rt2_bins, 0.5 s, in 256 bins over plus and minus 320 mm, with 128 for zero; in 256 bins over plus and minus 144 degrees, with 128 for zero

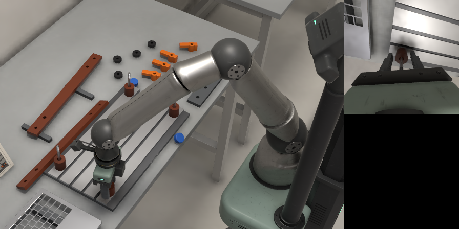R 399 373 34, 0 0 -100, 32 -95 0, 49. Base. Camera -190 1128 1349, 32 -60 -73, -85 -52 5

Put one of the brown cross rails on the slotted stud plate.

0 130 127 150 128 128 129 142 128 128 128
